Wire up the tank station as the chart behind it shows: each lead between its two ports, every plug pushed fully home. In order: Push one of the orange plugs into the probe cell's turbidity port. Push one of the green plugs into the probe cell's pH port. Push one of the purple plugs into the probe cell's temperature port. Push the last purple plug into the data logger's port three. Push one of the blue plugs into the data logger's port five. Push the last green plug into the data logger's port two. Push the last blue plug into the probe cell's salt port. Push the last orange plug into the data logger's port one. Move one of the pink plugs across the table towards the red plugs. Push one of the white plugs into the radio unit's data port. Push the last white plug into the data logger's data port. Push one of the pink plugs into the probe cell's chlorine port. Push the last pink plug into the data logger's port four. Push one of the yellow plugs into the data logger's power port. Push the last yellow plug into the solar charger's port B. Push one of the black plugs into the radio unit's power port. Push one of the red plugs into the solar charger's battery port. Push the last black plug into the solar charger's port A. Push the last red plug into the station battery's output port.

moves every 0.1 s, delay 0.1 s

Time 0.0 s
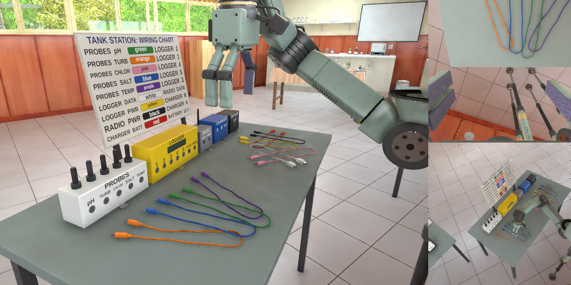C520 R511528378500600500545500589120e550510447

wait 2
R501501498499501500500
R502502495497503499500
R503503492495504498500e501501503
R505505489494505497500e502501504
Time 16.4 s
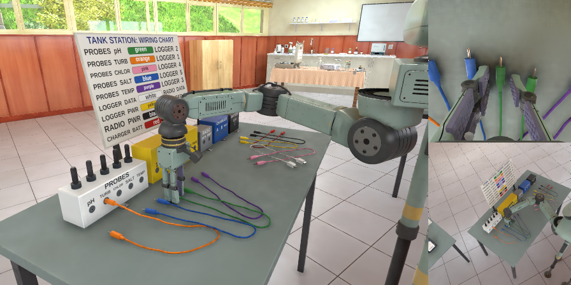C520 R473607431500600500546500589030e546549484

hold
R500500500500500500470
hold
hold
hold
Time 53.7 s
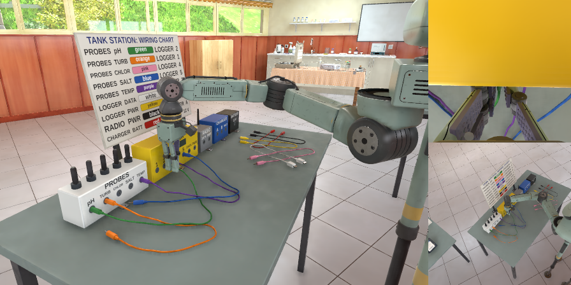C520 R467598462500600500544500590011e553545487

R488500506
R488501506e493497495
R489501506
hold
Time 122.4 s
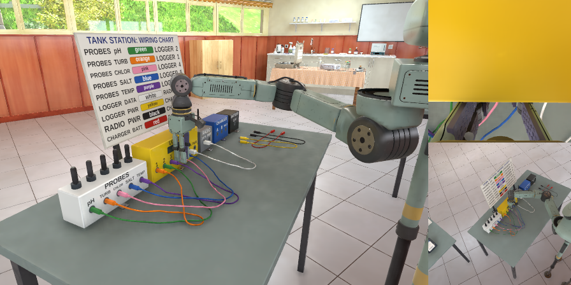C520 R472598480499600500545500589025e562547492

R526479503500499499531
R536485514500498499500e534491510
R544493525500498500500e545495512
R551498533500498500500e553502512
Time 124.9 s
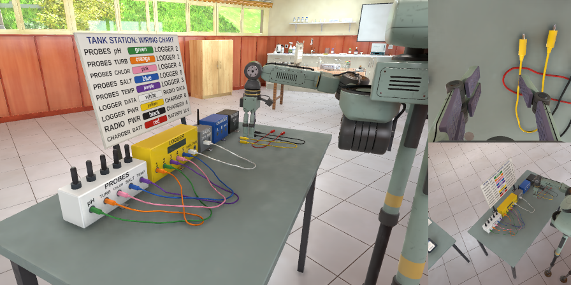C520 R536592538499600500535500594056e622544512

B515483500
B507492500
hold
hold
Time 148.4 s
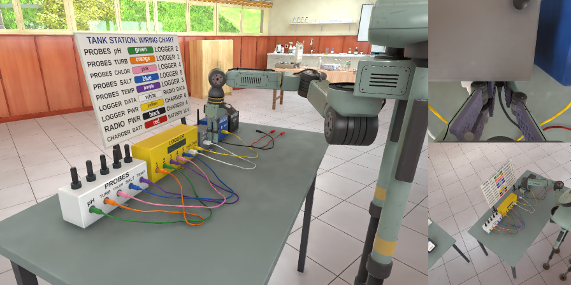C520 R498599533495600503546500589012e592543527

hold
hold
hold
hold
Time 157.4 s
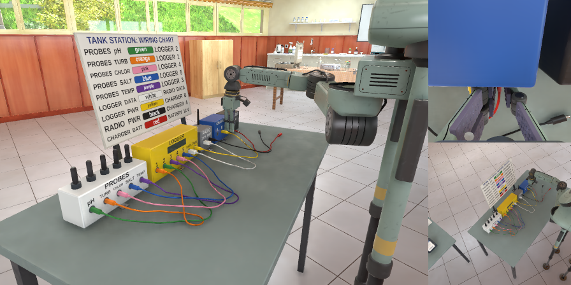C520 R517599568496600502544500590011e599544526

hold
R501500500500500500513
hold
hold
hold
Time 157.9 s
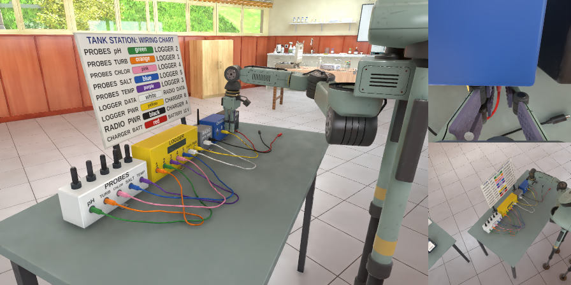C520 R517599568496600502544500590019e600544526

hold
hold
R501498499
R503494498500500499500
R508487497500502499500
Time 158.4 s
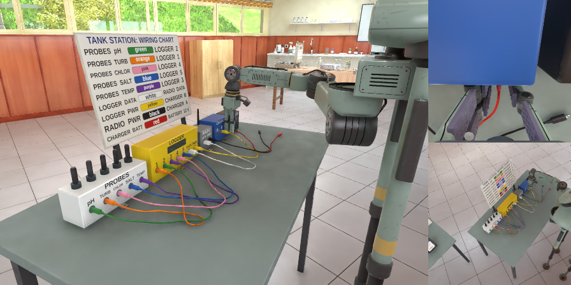C520 R517599568496600502544500590025e600544526

R514480496499504499500
R521480500499510499531
R526486506499519500500
R530493512499528500500e519492495
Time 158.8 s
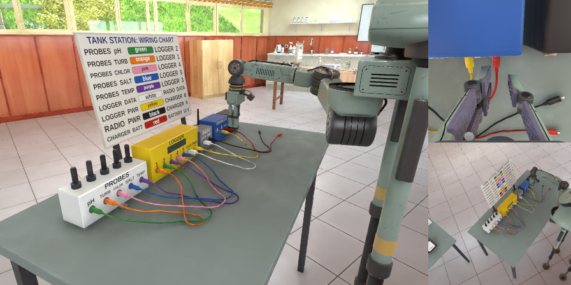C520 R522592567498600502548500588025e604541525

R534498516499535499500e518492495
R536499519499540499500e517495495
R537500520499541499500e516497495
R536502519500539499500e516498495
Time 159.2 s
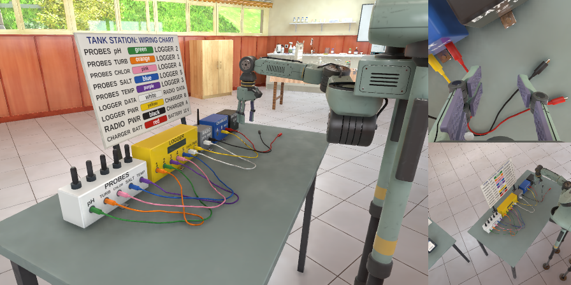C520 R537589574499600501586500551055e612538523

R531505516500534500500e514500496
R524507513499527500500e510502497
R516507509499518500500e505502499
R509505505500510500500
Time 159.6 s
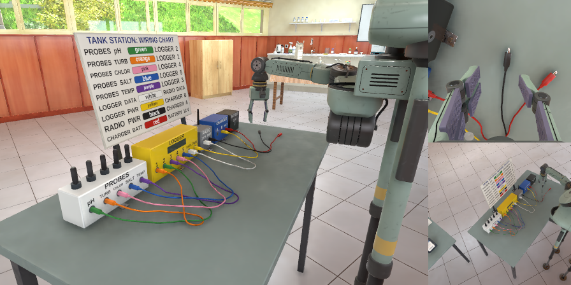C520 R550591581500600500600500502056e618538522

hold
hold
hold
hold
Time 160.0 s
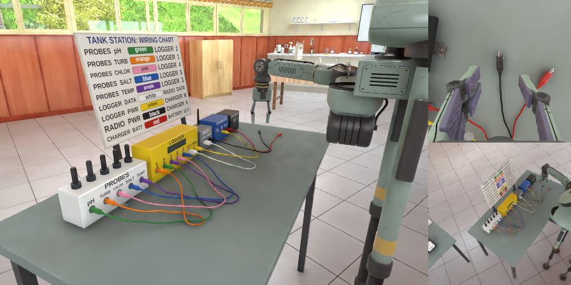C520 R553592583500600500600500493056e619539521

R500503500500499499474
R500508499499498499500
R500516499
R500522500
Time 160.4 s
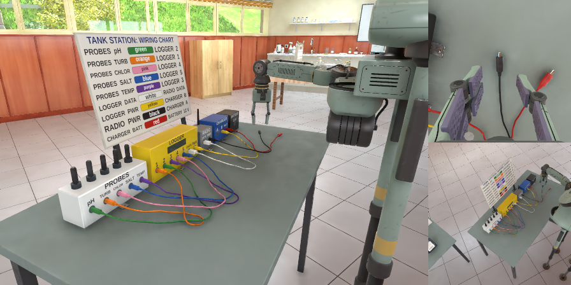C520 R553595582501600500600499494045e619539522

R500525500
R500524500
R500518500e502506500
R500510500
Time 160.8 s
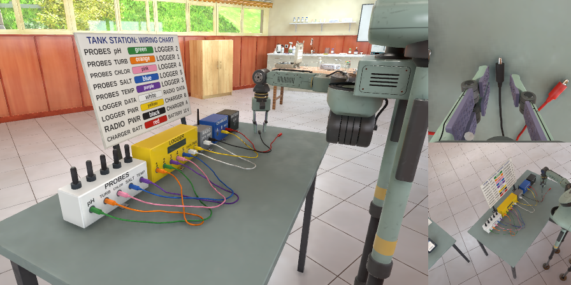C520 R553605582501600499600499495030e620545522

R500504500
R500502500
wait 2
R500500500500500500470
hold
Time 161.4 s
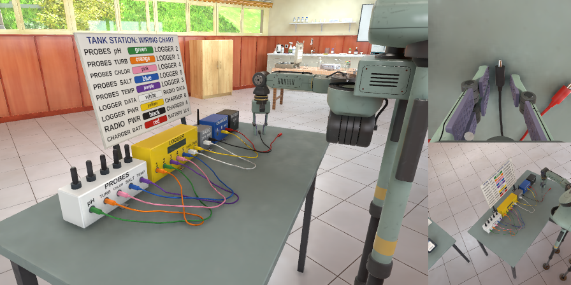C520 R553607582501600500600499495030e620545522

hold
hold
hold
hold
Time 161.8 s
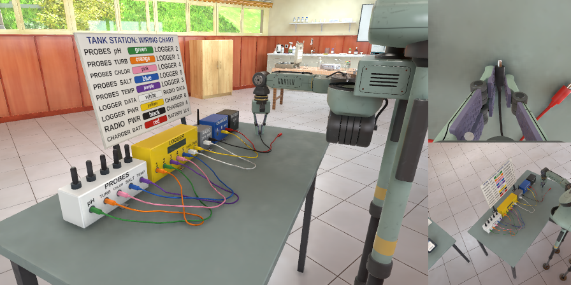C520 R553607582501600500600499495012e620545522

hold
hold
R500497500
R500491500
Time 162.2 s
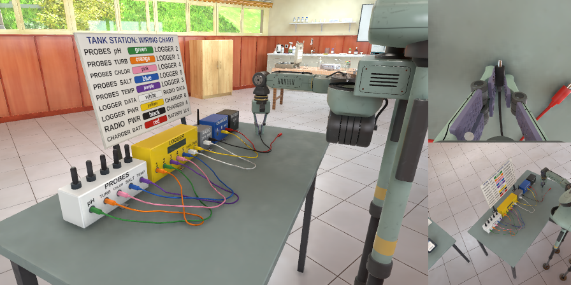C520 R553607582501600500600499495012e620545522

R500481499
R499470498500498500500
R496468491500493500500e501483496
R491472479500485500500e504483495
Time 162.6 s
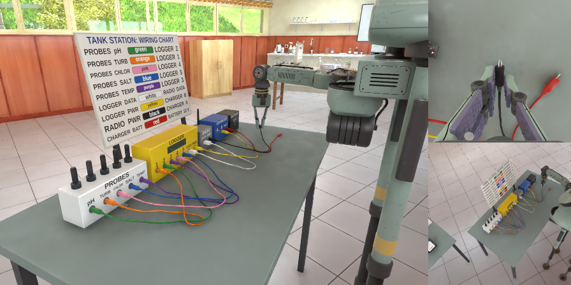C520 R552597582500600500600500497012e620542522

R484481468500476500500e505489496
R475488459499468500500e502495498
R466495454499463500500e494499502
R459499454499461500500e486501505
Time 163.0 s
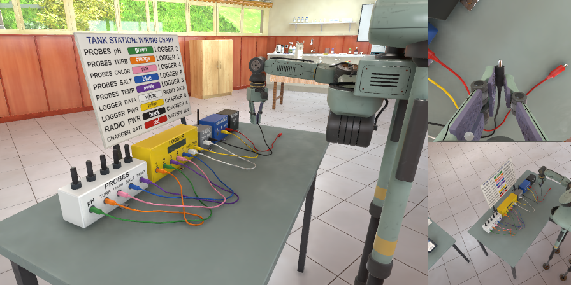C520 R546590569500600501596500529011e621537520

R454503458499462500500e476504509
R450508464499464500500e468507511
R450513473499469500500e463509511
R454518485500477500500e464511509
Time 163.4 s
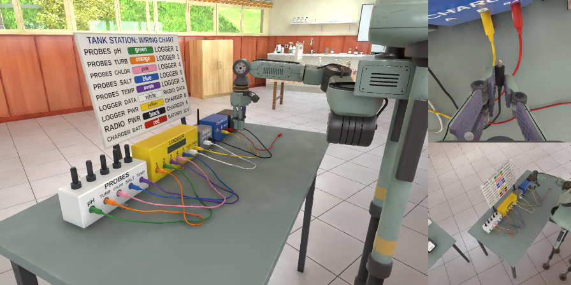C520 R524592549501600500560500580011e612538523

R466518495500486501500e470511507
R481513501e485507503
R492507503500499501500
hold
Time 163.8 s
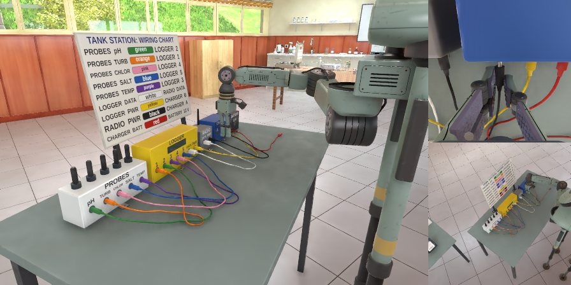C520 R512598547501600500545500589011e599542526

hold
hold
R498499502
R495499503
R495500503
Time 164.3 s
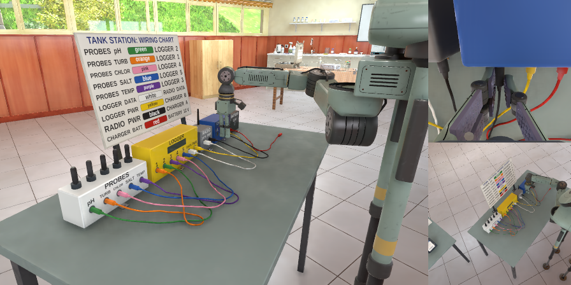C520 R511598547500600500545500589011e598543526

R495500503
R494500503
R494500504
R491500505501500501500
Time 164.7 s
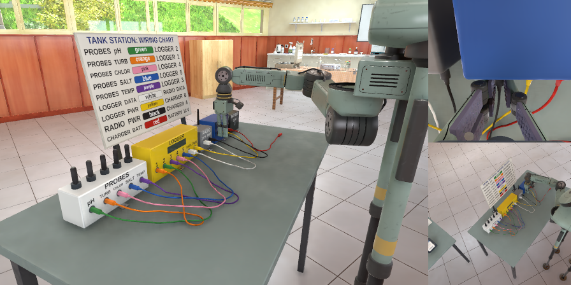C520 R509598549501600499545500589011e596543526

R489500506
R490500506
hold
hold
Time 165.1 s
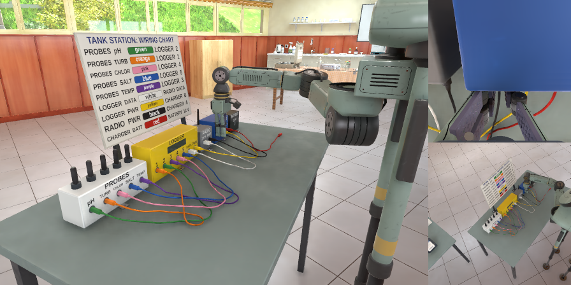C520 R507598550502600499545500589011e593543527

R498500502
R501500500
R502500499
hold
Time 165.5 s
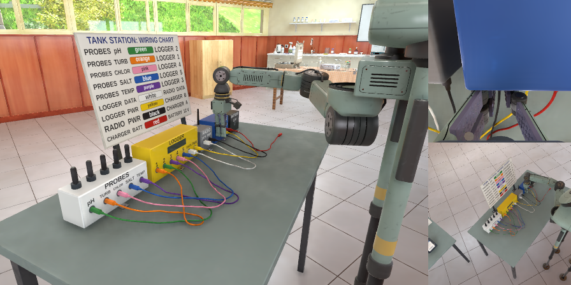C520 R507598550500600500545500589011e594543527

hold
R501499500500500500513
hold
hold
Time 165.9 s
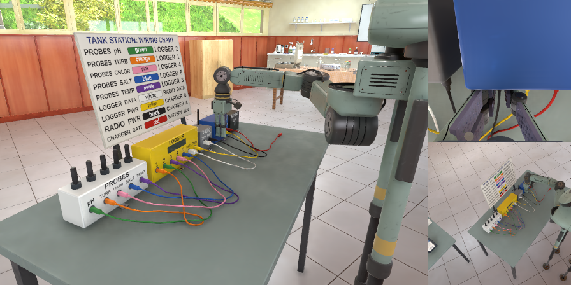C520 R507598550500600500545500589013e595544527

hold
hold
R503495498
R507489497500501499500
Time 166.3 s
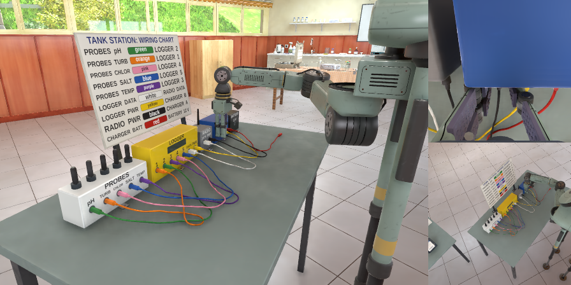C520 R507598550500600500545500589025e595543527

R516482498500505500500e514487497
R527479500499511500531e524485495
R539484508500522500500e534489493
R549492516500533500500e540493491
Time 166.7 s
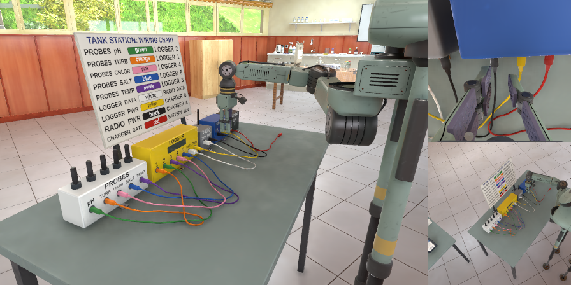C520 R514591549500600500552500585025e601539525

R556497522499540500500e543495489
R559499524499544500500e543494486
R561500524500546500500
R560500524500545499500
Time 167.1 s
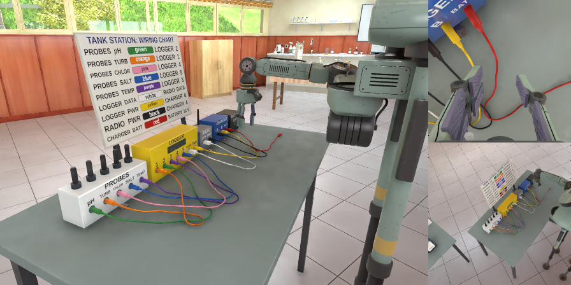C520 R537589558500600500590500544053e619536521

R560500524500545499500e533496483
R557502523500543500500e529494483
R551507521500537500500
R541512517500530500500
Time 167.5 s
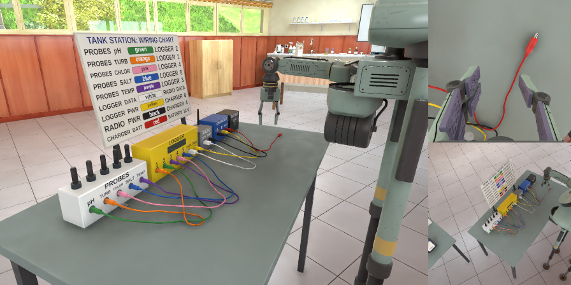C520 R563590568500600500598500479056e635535513

R523515509500518500500
R511513505500509499500
R503507501
hold
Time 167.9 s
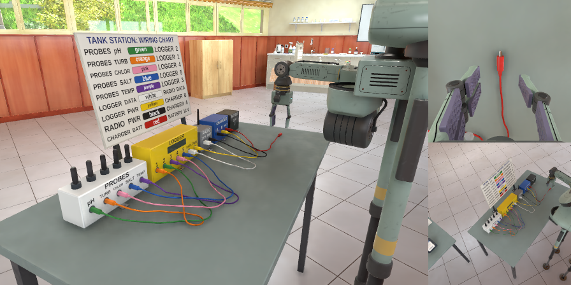C520 R575595573500600500587500450056e640537511

hold
R500500500
R500501500500500500474
R500503500
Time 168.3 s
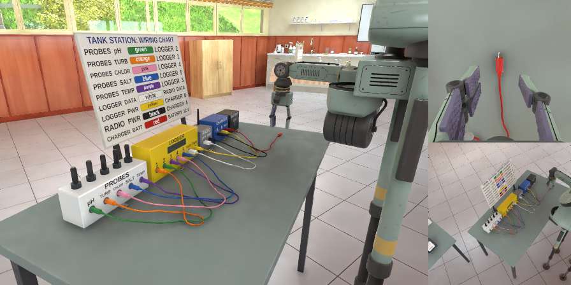C520 R575596573500600500587500450056e640537511

R500506500
R500512500
R500517500e502505500
R500519500
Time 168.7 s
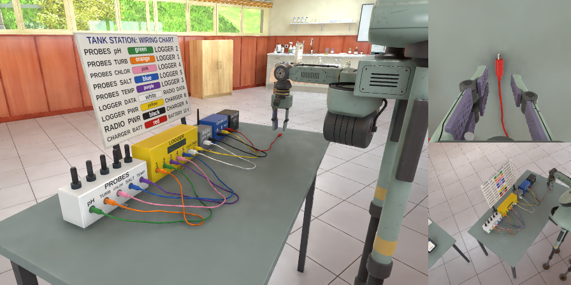C520 R575600573500600500586500450030e640539511

R501518500
R500514500
R500508500
R500503500
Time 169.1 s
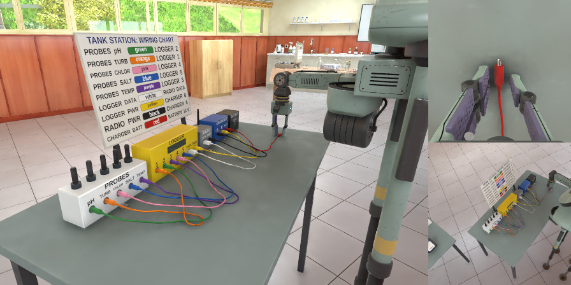C520 R575606573500600500586500450030e641542512

hold
hold
R500500500500500500470
hold
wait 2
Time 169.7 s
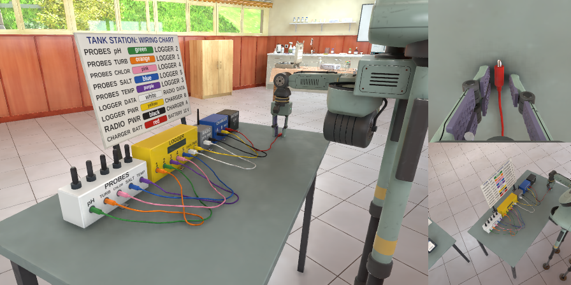C520 R575607573500600500586500450027e641543512

hold
hold
hold
hold
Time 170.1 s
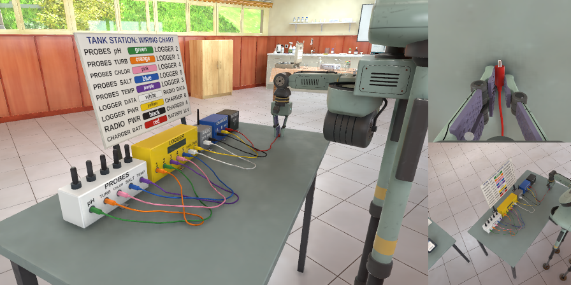C520 R575607573500600500586500450012e641543512

R500497500
R500491500
R500481500500499500500
R499471500500498500500e497484498
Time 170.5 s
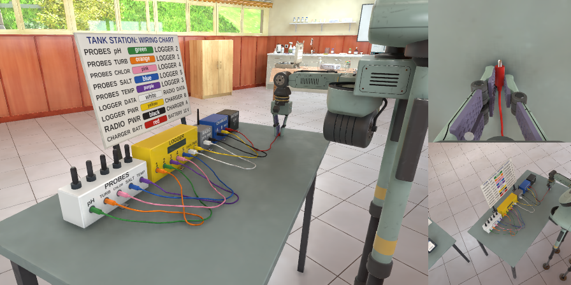C520 R575605573500600500586500450011e641542512

R494470502500493500500e493483500
R487476505500484500500
R478486508500473500500
R471494511500464500500
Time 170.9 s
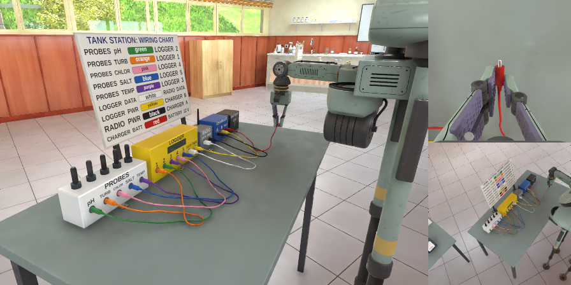C520 R572594574500600500592500461011e638536512

R467499512500458500500e471506517
R466501512500457500500e469504516
R465500513501456500500e467503515
R465500513501456500500e467505513
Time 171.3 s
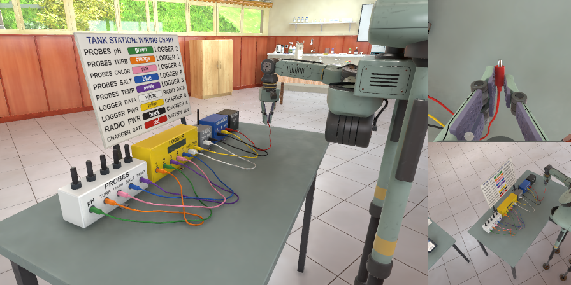C520 R559592579500600499598500519011e626539519

R466501512501457500500e467507512
R466503512500458500500e466507510
R468507513500464500500e466506508
R469512513501474500500
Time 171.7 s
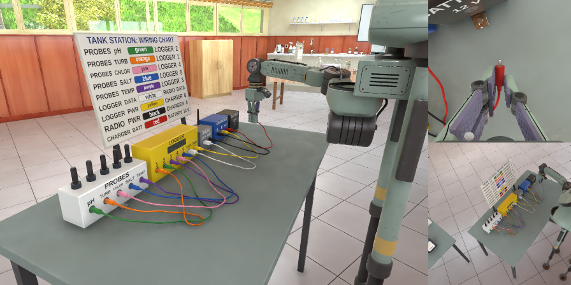C520 R544593584500600499567500574011e610541524

R476514511501486500500
R485512508501494500500
R493508504
hold
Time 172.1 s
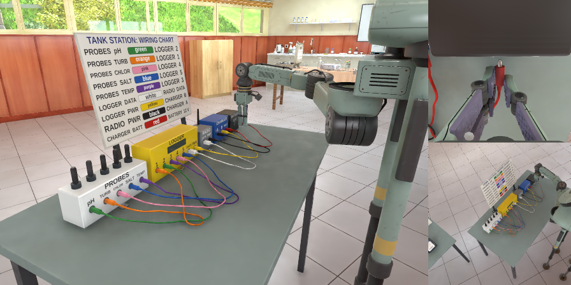C520 R533598588501600499546500589011e598545527

hold
hold
R497499502500499501500
R495499503500498501500
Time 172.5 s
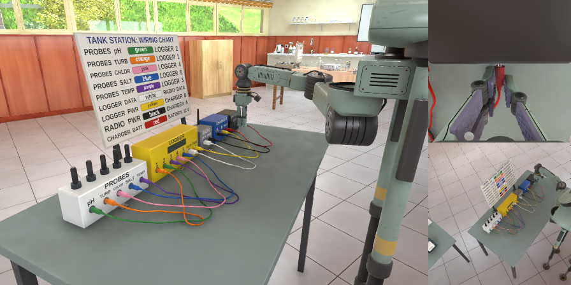C520 R533599589500600500546500589011e598545527

R494500503
R495500503
R495500503
R494500503
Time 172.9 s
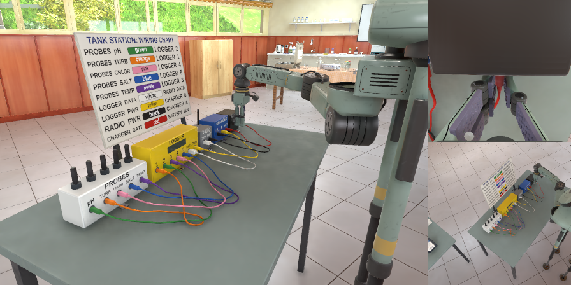C520 R530598590500600500544500590011e595546527

R491500505
R489500506
R490500505
hold
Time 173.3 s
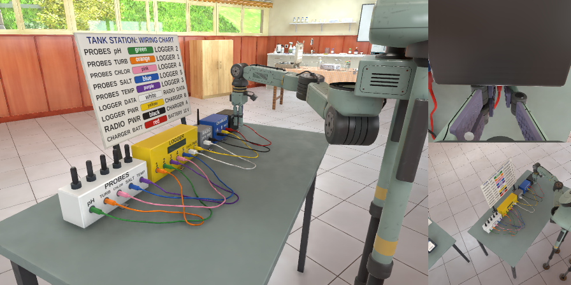C520 R528598591501600499544501590011e590546527

R494500503
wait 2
R498500501
R501500499
R502500499
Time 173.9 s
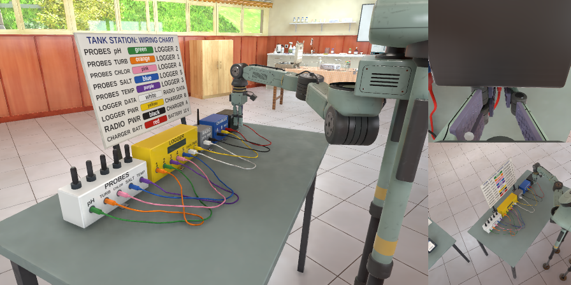C520 R528598591501600500544500590011e590546527

hold
hold
R501499499499500500513
hold
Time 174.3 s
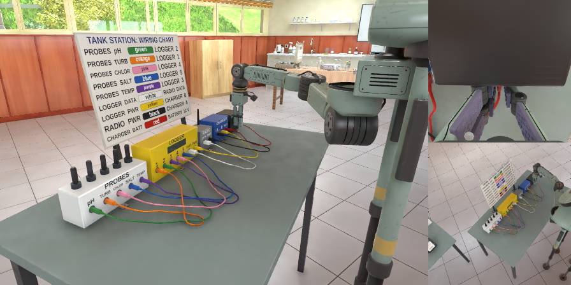C520 R528598591499600500544500590011e592546527

hold
hold
hold
hold
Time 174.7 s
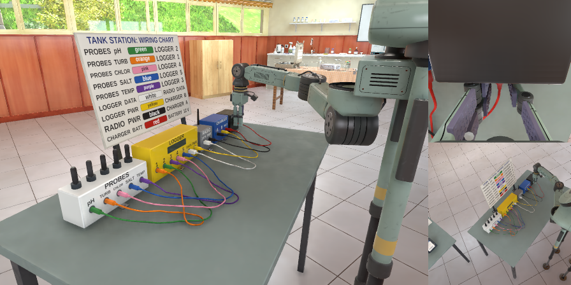C520 R529598591499600500544501590024e592546527

R501498499
R504493498
R510483495e512487498
R517471491
R524462488500500500540
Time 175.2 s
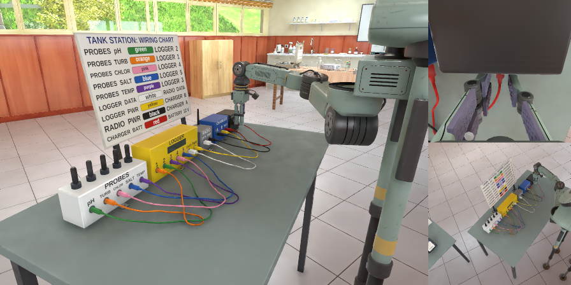C520 R531595590499600500544501590025e595544527

R528459486500500500540
R531458485500500499540e528476490
R531458484499500499540
R526464486499500500540
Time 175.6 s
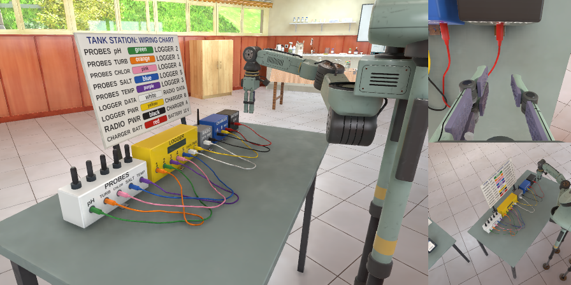C520 R542577584500600501544499590037e607534523

R519475490499500500534
R510487494
R504495498
hold
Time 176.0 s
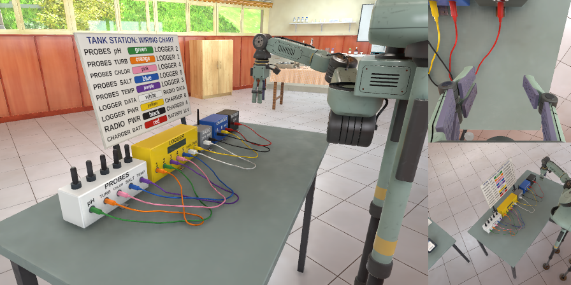C520 R550567580500600500544500590068e615529520

R500500500500500500500
hold
hold
hold
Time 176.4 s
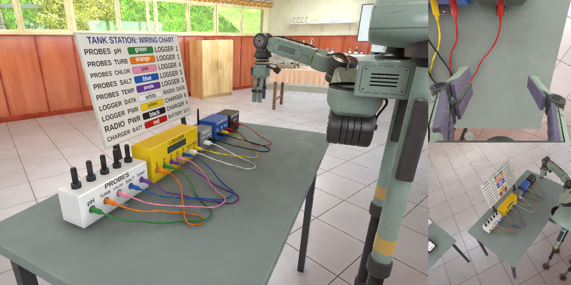C520 R551566580500600500544500590080e615529520

hold
hold
hold
hold
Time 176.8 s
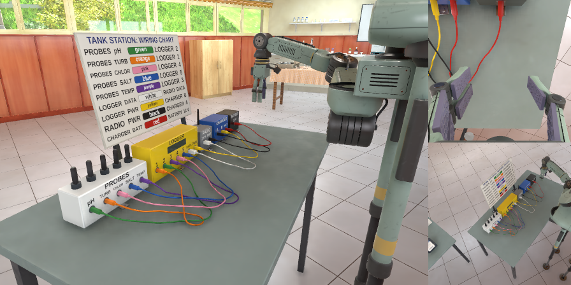C520 R551566580500600500544500590080e615529520

done
